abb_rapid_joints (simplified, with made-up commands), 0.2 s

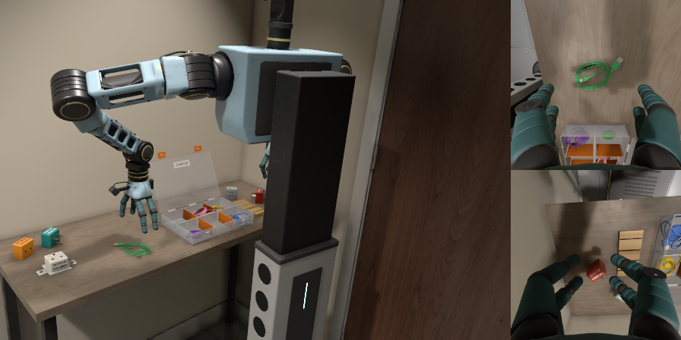R joints -7 -1 11 115 0 -108 -106, 360 -290 896, 0 0 -100, -10 99 0, 40, tips 19 -28 131, 19 28 131, -19 28 131, -19 -28 131. L joints 67 72 -117 121 53 -55 -108, 296 287 859, 0 0 -100, 99 15 0, 112, tips 19 66 131, 19 -65 131, -19 -65 131, -19 66 131. Torso joints 836. Base. Camera -864 750 1465, 75 -58 -33, -59 -80 8
T_ROB_R: MoveAbsJ [-6.7,-1.0,10.6,115.0,0.4,-108.2,-106.3], v10, fine, tool0;
T_ROB_R: g_MoveTo 39.7;
T_ROB_R: Set_thumb [18.6,-27.9,131.4];
T_ROB_R: Set_index [18.6,28.0,131.1];
T_ROB_R: Set_middle [-18.6,27.9,131.1];
T_ROB_R: Set_ring [-18.6,-27.6,131.3];
T_ROB_L: MoveAbsJ [66.9,71.8,-116.9,121.1,52.6,-54.7,-107.6], v10, fine, tool0;
T_ROB_L: g_MoveTo 111.7;
T_ROB_L: Set_thumb [18.6,65.7,130.8];
T_ROB_L: Set_index [18.6,-65.4,131.1];
T_ROB_L: Set_middle [-18.6,-65.2,131.3];
T_ROB_L: Set_ring [-18.6,65.9,131.4];
Set_torso [836.2];
Set_base [0.0,0.0,0.0];

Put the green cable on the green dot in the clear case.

T_ROB_R: g_MoveTo 39.9;
T_ROB_R: Set_thumb [18.6,-28.1,131.4];
T_ROB_R: Set_index [18.6,28.0,131.5];
T_ROB_R: Set_middle [-18.6,27.7,131.5];
T_ROB_R: Set_ring [-18.6,-28.0,131.4];
T_ROB_L: g_MoveTo 97.4;
T_ROB_L: Set_thumb [18.6,52.7,130.8];
T_ROB_L: Set_index [18.6,-53.4,131.1];
T_ROB_L: Set_middle [-18.6,-53.2,131.3];
T_ROB_L: Set_ring [-18.6,53.9,131.4];
